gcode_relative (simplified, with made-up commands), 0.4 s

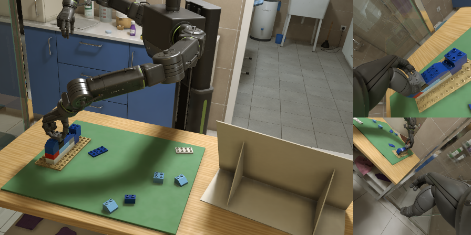R 439 -242 267, 0 0 -100, 61 79 0, 53, tips 13 6 104, 20 72 106, 6 72 105, -8 34 55, -18 33 50. L 641 319 100, 0 -1 -100, -69 72 0, 26, tips 13 -18 104, 20 -57 105, 5 -57 105, -8 -35 47, -18 -35 43. Base. Camera 863 1365 742, -48 -74 -47, -86 50 9

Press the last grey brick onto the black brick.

T1 G91 G1 X0.0 Y0.0 Z0.0 A0.0 B0.0 C0.0 S53.2
T2 G91 G1 X3.0 Y0.2 Z-4.7 A0.5 B-0.5 C-0.5 S11.3
